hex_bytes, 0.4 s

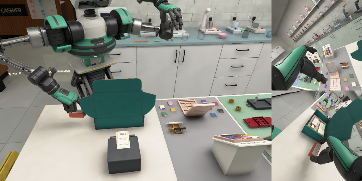R -300 546 670, -5 100 1, 100 5 2, 65, tips 20 27 126, 22 109 123, 3 105 126, -10 40 66, -22 39 60. L 163 215 861, 19 91 -38, -41 42 81, 96, tips 15 12 123, 23 -106 124, 6 -106 125, -10 -40 66, -21 -39 60. Base. Camera 1485, 0 54 84, 100 0 0

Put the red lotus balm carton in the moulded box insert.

9009D540E7EA80C81778C800800800800800800800800800800800800800800800800800800800800800000800800800800800800800800800800800800800800800800800800
